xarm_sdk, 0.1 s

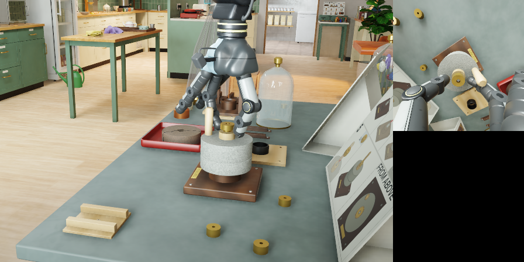R 692 19 939, 0 -1 -100, -63 78 -1, 38, tips 0 -32 176, 30 123 159, 0 30 178, -30 124 157. Camera 588 -851 1190, 4 95 -30, 100 -4 2
arm.set_servo_cartesian([691.8, 18.7, 939.1, -179.7, -0.2, -141.2])
arm.set_gripper_position(214)
arm.move_thumb(0.0, -31.7, 176.0)
arm.move_index(30.3, 122.9, 158.7)
arm.move_middle(0.0, 30.0, 178.3)
arm.move_ring(-30.3, 124.3, 156.8)

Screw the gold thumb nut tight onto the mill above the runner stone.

arm.set_servo_cartesian([690.1, 17.6, 937.8, -180.3, -0.2, -137.3])
arm.set_gripper_position(202)
arm.move_thumb(0.0, -31.8, 175.9)
arm.move_index(30.3, 125.5, 156.1)
arm.move_middle(0.0, 28.4, 177.5)
